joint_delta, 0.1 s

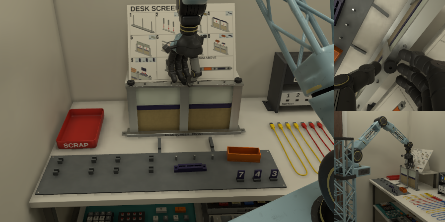R joints -1 43 -15 85 15 50 -25, 831 -110 241, 7 1 -100, 99 10 7, 31, tips 0 -28 176, 30 26 178, 0 26 178, -30 26 178. Torso joints 567. Base. Camera -116 449 761, 76 -39 -52, -46 -89 -1

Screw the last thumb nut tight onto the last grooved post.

R500500500500500500500492t500505500i500495500m500496500r500495500
